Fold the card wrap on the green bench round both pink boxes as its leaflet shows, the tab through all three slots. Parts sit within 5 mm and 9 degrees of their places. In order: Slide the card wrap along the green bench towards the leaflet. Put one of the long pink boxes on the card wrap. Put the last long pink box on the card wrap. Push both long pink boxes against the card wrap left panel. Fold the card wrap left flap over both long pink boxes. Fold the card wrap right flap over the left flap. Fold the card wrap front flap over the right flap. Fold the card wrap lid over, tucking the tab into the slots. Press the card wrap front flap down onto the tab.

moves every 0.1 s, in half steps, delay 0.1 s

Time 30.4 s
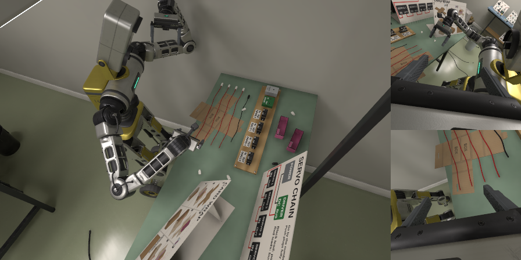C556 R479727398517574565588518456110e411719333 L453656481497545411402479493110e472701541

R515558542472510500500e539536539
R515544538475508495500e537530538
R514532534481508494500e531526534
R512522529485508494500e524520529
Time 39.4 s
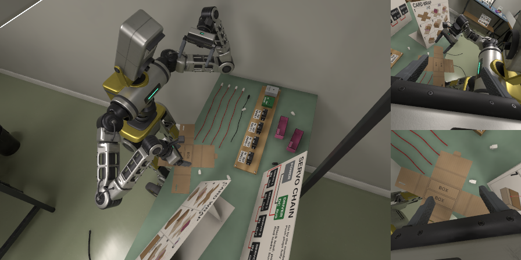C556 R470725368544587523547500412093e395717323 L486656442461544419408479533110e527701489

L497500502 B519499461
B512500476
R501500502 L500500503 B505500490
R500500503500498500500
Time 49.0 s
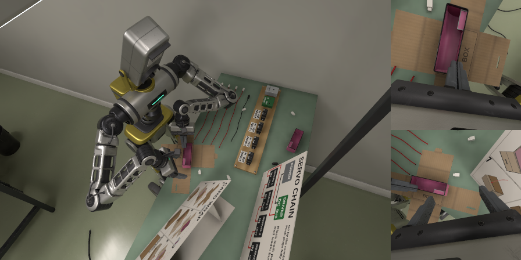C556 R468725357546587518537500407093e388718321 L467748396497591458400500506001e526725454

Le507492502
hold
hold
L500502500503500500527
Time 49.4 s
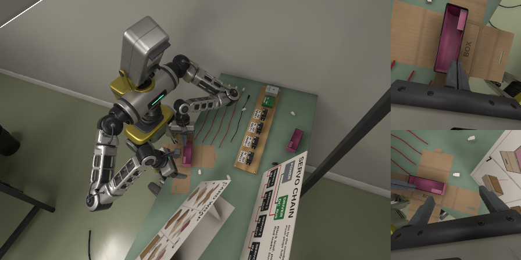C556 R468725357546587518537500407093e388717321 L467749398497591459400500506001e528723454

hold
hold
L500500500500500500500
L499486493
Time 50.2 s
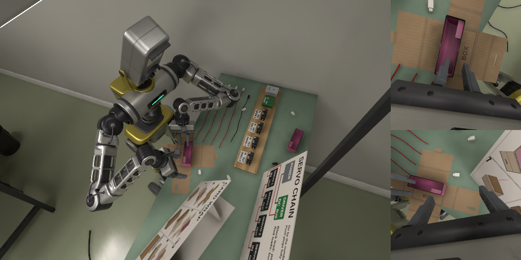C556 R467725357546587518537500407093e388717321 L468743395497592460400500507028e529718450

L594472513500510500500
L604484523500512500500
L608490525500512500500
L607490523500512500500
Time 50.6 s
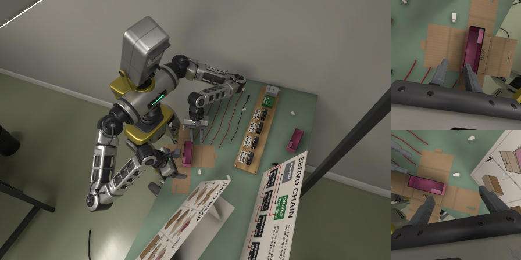C556 R468725357547587518537500407093e388718321 L487736396494592461401500514034e537709468

L607490523500512500500
L607490523499512498500
L608492522499512498500
L607494521502512499500
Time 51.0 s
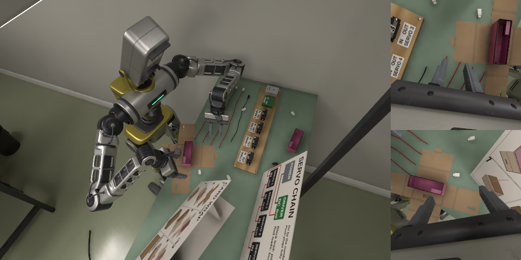C556 R468725357547587518537500407093e388718321 L509734402490592461403500523034e537704489

L608498518502514499500
L609498516502514499500
L609500516500512500500
L609500514499512498500
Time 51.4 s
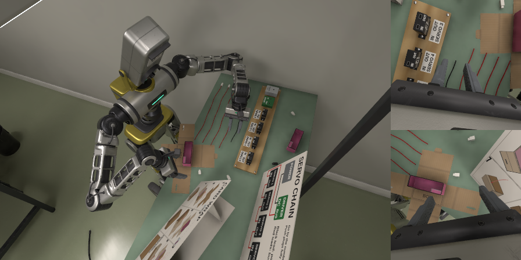C556 R468725357546587518537500407093e388718321 L533733406487592463405499532034e536701496

L609502514500514497500
L608502512502514499500
L609502514502512499500
L609502514500512497500
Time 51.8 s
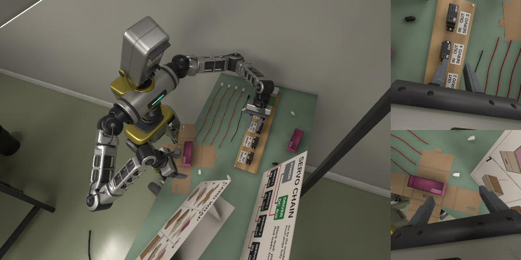C556 R468725357546587518537500407093e388718321 L556733409483592464409499541034e537700493

L609502514500514497500
L597502511502512499500
L579502507502510499500
L552502505
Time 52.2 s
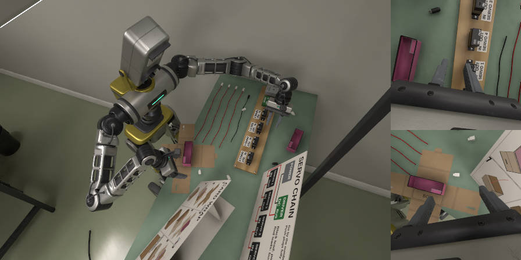C556 R468725357546587518537500407093e388718321 L579733412480592466413499549034e540697481

L524500502
hold
hold
hold
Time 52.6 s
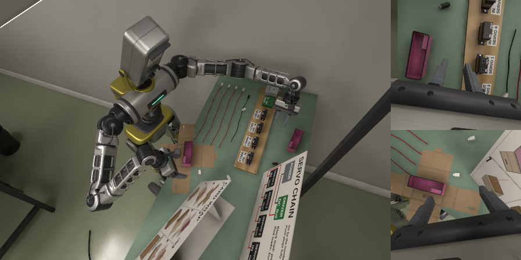C556 R468725357546587518537500407093e388718321 L586733413479592466414500551034e540695474

L500502500
hold
L500502500
L500502500
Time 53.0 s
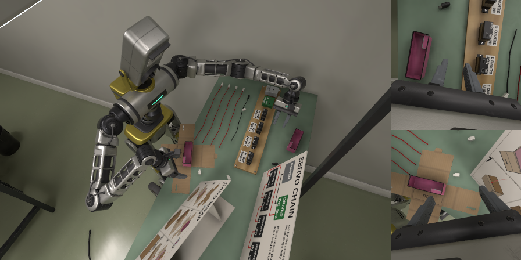C556 R468725357546587518537500407093e388718321 L585733413480592467414500551034e540695474

L500502500
hold
hold
L500500503
R499500498 L501500507 B500500497
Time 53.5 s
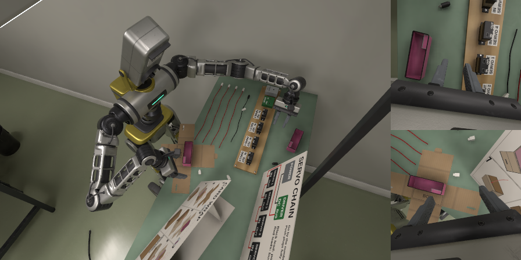C556 R468725357546587518537500407093e388718321 L585734413480592467414500551034e540695474

R496500498500502500500 L502500509 B500500493
R492500496 L502500509 B500500489
R491500495500502500500 L500500513500498500500 B500500487
R492500496500502500500 L502500519500496500500 B501500485
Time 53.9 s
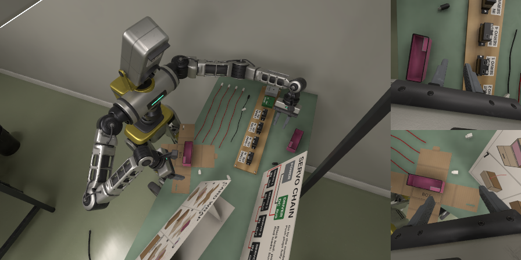C556 R465725355547587517534500406093e385717321 L585734411479592467415500553034e541695474

R493500498500502500500 L503500526500496500500 B501500484
R496500498500502500500 L505500527500496500500 B501500484
R499500498 L504500529500494500500 B500500485
L504500531500494500500 B500500487
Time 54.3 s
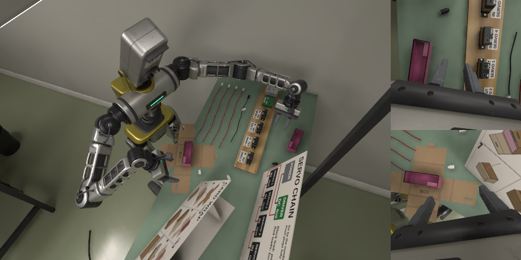C556 R460725353548587514528500404093e377717323 L585734408479592467416500554034e543696473

R503500500 L506500530500494500500 B500500490
R506500503500498500500 L505500526 B501500493
R508500503 L504500521500496500500
R508500503500498500500 L504500518 B500500499
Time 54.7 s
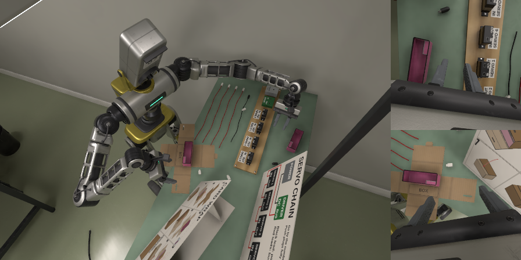C556 R458725352548587513526500403093e374717325 L585734409479592467415500553034e543696475

R508500503500498500500 L502500517500498500500
R504500502500498500500 L500500511500498500500 B500500498
L501500507
L501500504 B500500497
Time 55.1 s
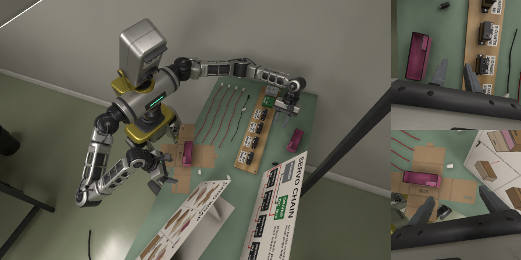C556 R459725352548587513527500404093e376717324 L585734412480592467415500552034e543696477

L500500506 B500500497
R499500501 L500500506 B500500496
R497500500 L501500507500498500500 B500500496
L501500507 B500500495
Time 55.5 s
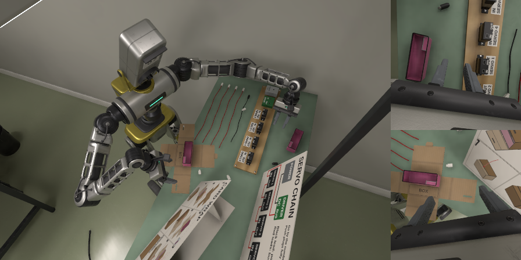C556 R458725352548587513526500403093e375717325 L585734412479592467415500553034e544696477

L501500510500498500500 B500500495
R499500499 L501500510500498500500 B500500494
R499502499500502500500 L501500513 B501500494
L501500513500498500500 B501500493
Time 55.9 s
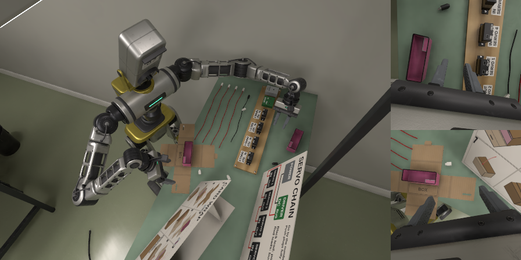C556 R457725351549587512524500403093e373717326 L585734411480592467415500553034e544696477

R499500499 L503500514 B500500493
L502500516500498500500 B500500492
L500500517500496500500 B500500492
L502500516 B500500492
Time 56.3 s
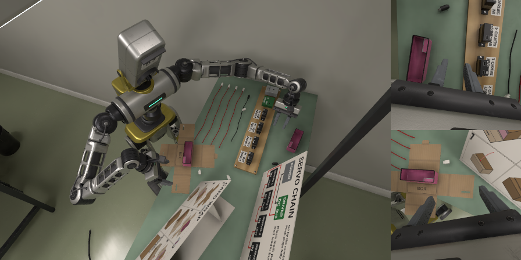C556 R455725350549587511522500402093e370717327 L585734411479592467415500553034e544696477

L505500518500496500500 B500500492
R499500501 L503500520 B501500492
R497500500 L502500518500498500500 B501500491
L502500518500496500500 B500500491
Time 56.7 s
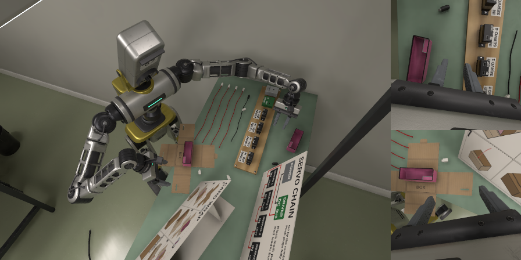C556 R452725350549587509519500402093e367717328 L585734410479592467415500553034e545696478

L502500518 B500500491
L503500521500496500500 B500500491
L504500520 B501500491
L503500521500496500500 B501500491
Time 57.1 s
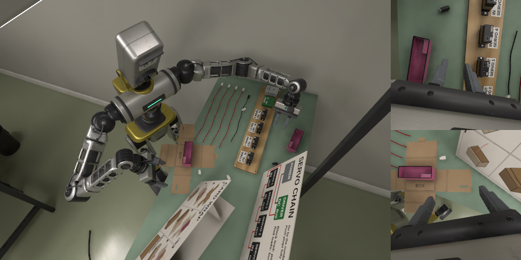C556 R450725349549587508516500401093e364717329 L585734410480592467415500553034e546696478

L503500521 B500500491
L503500521500496500500 B500500491
L502500520 B500500491
L502500520500496500500 B500500491
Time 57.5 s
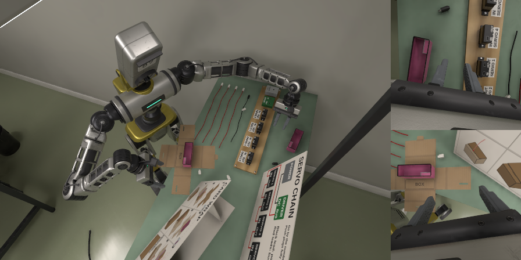C556 R447725348550587507514500401093e361717331 L585734410480592467415500553034e546696478

L502500520 B500500492
L504500521500496500500 B501500492
L504500518 B501500492
R503500500 L504500518500496500500 B500500492
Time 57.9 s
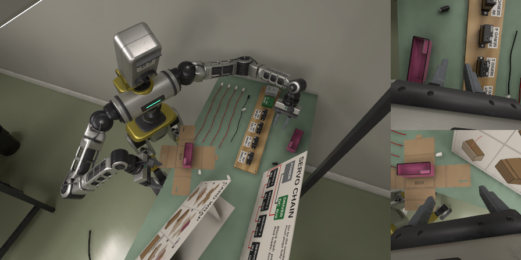C556 R445725347550587505511500401093e359717332 L585734410480592467415500553034e546695479

L503500520 B500500493
L501500518500496500500 B500500494
L504500515 B500500494
L502500514502498501500 B500500494
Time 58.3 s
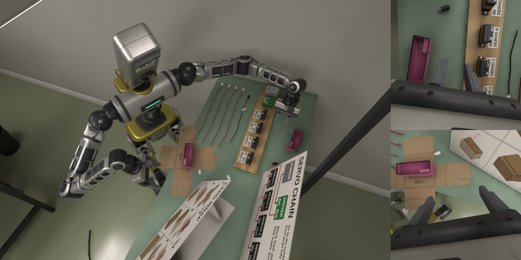C556 R444725347550587505509500400093e357717333 L585734410480592467415500553034e546694480

R502500501 L502500514 B500500495
L502500514500498500500 B500500495
L502500514 B501500496
L500500510500498500500 B501500496
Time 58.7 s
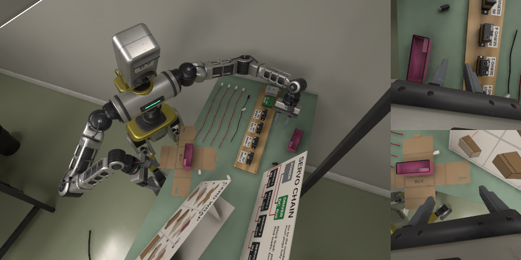C556 R443725346550587504507500400093e356717334 L585734411480592467415500553034e547694480

R503500500500498500500 L501502508
L501502508500498500500 B500500498
R502500501 L501500508 B500500498
L501498506
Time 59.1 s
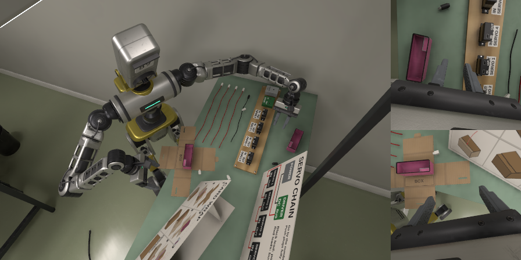C556 R442725346550587504508500400093e355717335 L585734412480592467415500553034e546693481

R503500500
L501500506500498500500 B500500499
L501500508 B500500497
R497500500 L501500508500498500500 B500500494
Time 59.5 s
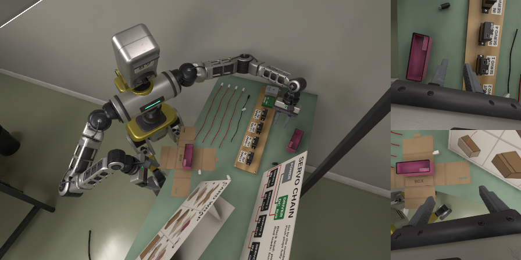C556 R442725346550587504507500400093e355717335 L585734412480592467415500552034e546693481

R494500498500502500500 L501500508 B500500492
R494500498 L501500513500498500500 B500500490
R493500500 L500500517500496500500 B500500488
R493500500500502500500 L503500521 B501500486
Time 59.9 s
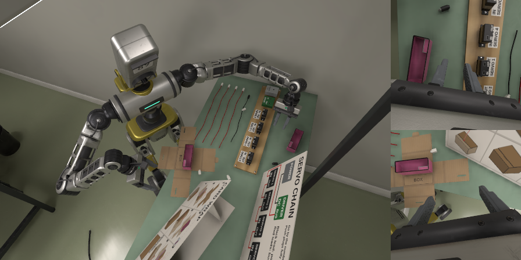C556 R439725345550587502504500400093e352717337 L585734410480592467415500553034e547692480

R494500498 L504500527500496500500 B501500485
R497502498500502500500 L503500528500494500500 B501500484
R496500500 L503500533500494500500 B500500483
R496500500 L505500534500494500500 B500500483
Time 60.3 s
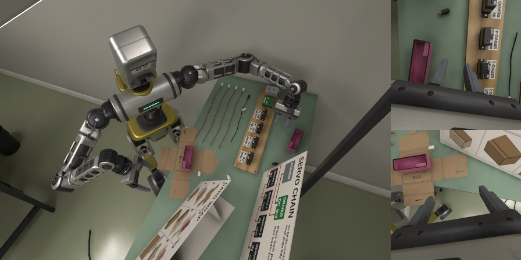C556 R434725344550587499498500400093e346717340 L585734408479592467416500554034e547690479

L505500535499494502500 B501500483
L507502536500494500500 B501500483
L506500535500494500500 B501500484
R502500501 L506500535500494500500 B500500486
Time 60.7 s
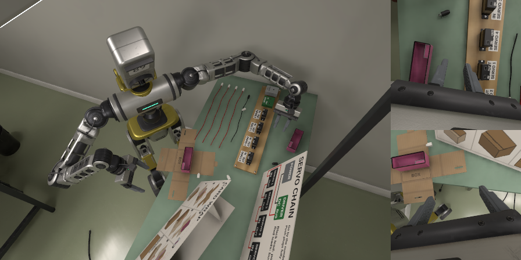C556 R429725343550587496493500400093e341716344 L585734407479592467416500554034e548687479

R504500500 L507500535500494500500 B500500488
R506500501 L504500531 B500500490
R504500500500498500500 L504500529500496500500 B501500492
R506500501 L502500523500496500500 B501500495
